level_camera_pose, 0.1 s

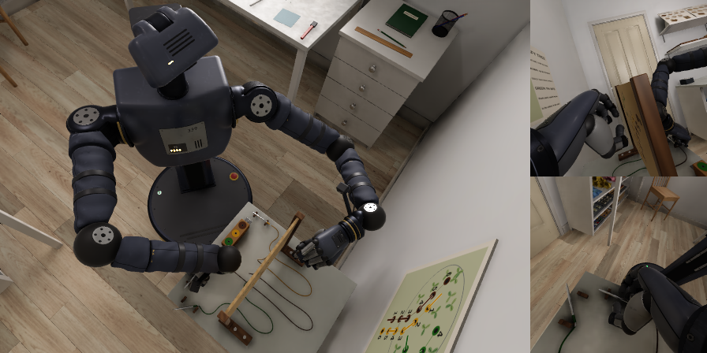R -130 1047 153, -8 92 -37, -78 17 60, 9, tips 18 30 106, 18 64 107, 6 43 74, -10 40 66, -21 39 60. L 146 805 183, -75 63 -21, 43 70 57, 7, tips 17 -31 106, 18 -63 108, 6 -43 74, -10 -40 66, -22 -39 60. Base. Camera 1791, 8 89 44, 100 -9 0
R468762288492592463422517560009t500500500i500500500m500500500r500500500l500500500 L536701296425563479543570557007t500500500i500500500m500500500r500500500l500500500 B500500500

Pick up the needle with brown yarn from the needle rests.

R467762288492592463422517560002t500505500i501496500r500501500 Li499500500l500500499
